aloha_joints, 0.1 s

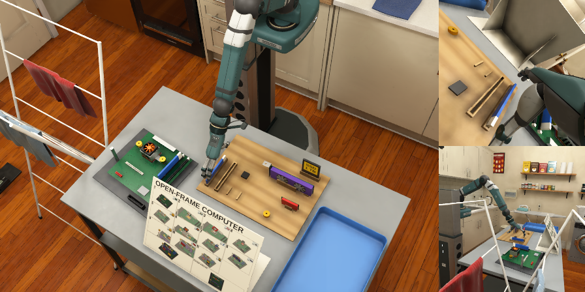R joints 85 51 96 -2 0, 124 -616 72, 0 3 -100, 8 -100 -3, 96, tips 15 -36 107, 22 130 107, 4 130 108. Torso joints 750. Base. Camera 759 -1332 1547, -37 43 -82, 83 55 -9
[1.492, 0.884, 1.677, -0.036, 0.002, 1.00, 0.015, -0.036, 0.107, 0.022, 0.130, 0.107, 0.004, 0.130, 0.108, 0.750, 0.000, 0.000, 0.000]

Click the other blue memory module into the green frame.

[1.493, 0.901, 1.670, -0.045, 0.002, 1.00, 0.015, -0.036, 0.107, 0.021, 0.129, 0.108, 0.004, 0.130, 0.108, 0.750, 0.000, 0.000, 0.000]
